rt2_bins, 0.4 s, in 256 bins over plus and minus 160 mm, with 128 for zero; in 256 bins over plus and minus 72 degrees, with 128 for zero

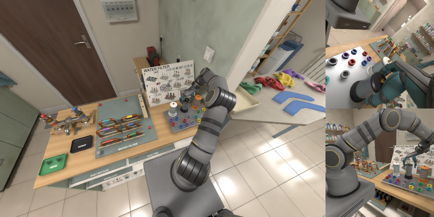R 461 -202 973, 1 0 -100, -3 100 0, 61, tips 12 3 105, 17 76 105, 3 76 105. Base. Head -19 51. Camera 12 133 1545, 60 -20 -78, -32 -95 0

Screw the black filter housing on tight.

0 128 128 128 128 128 152 64 128 128 128 128 128 128 128 128 128 128 128 128 128 128
